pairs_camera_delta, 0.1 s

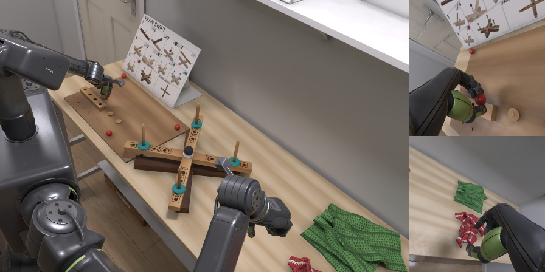R 134 218 824, -10 73 67, 90 -22 37, 22, tips 15 21 124, 15 73 125, 7 44 74, -9 40 66, -21 39 59. L -434 -175 1539, -24 67 70, -13 70 -71, 18, tips 15 -30 124, 24 -63 126, 7 -63 125, -10 -42 57, -22 -42 52. Base. Camera 1023, 9 -73 -67

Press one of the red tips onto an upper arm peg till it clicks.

R: position x=+0 y=+0 z=+0 rotation rx=+0.1 ry=+0.0 rz=+0.1 grip=-1 thumb thumb_x=+1 thumb_y=+0 thumb_z=+0 index index_x=+0 index_y=+0 index_z=+0 middle middle_x=+0 middle_y=+0 middle_z=+0 ring ring_x=+0 ring_y=+0 ring_z=+0 little little_x=+0 little_y=+0 little_z=-1 | L: position x=+17 y=+3 z=+6 rotation rx=+2.4 ry=-3.4 rz=+7.9 grip=-15 thumb thumb_x=+1 thumb_y=-9 thumb_z=-2 index index_x=-1 index_y=+6 index_z=-2 middle middle_x=+0 middle_y=+3 middle_z=-1 ring ring_x=+0 ring_y=+0 ring_z=+0 little little_x=+0 little_y=+0 little_z=+1 | base forward=+0 left=+0 turn_left=+0.0
